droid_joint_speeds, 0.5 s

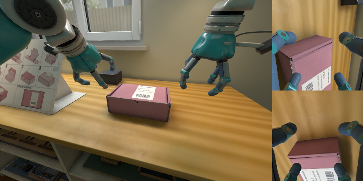R joints 76 54 -63 117 78 -92 -29, 444 -179 143, 19 -1 -98, -28 96 -6, 79, tips 0 -46 123, 46 0 123, 0 46 123, -46 0 123. L joints 50 32 -40 123 24 -99 -86, 507 125 147, 69 -11 -71, 65 52 55, 80, tips 0 47 124, 47 0 123, 0 -46 123, -46 0 123. Torso joints 355. Base. Head 0 24. Camera 170 0 240, 91 0 -41, 0 -100 0

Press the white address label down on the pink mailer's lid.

[-0.01, 0.03, 0.01, 0.04, -0.01, 0.00, 0.03, 0.37, 0.000, 0.000, 0.000, 0.000, 0.000, 0.000, 0.000, 0.000, 0.000, 0.000, 0.000, 0.000, 0.00, 0.00, 0.00, 0.00, 0.00, 0.00, 0.00, 0.37, 0.000, 0.000, 0.000, 0.000, 0.000, 0.000, 0.000, 0.000, 0.000, 0.000, 0.000, 0.000, 0.000, 0.000, 0.000, 0.000, 0.00, 0.00]
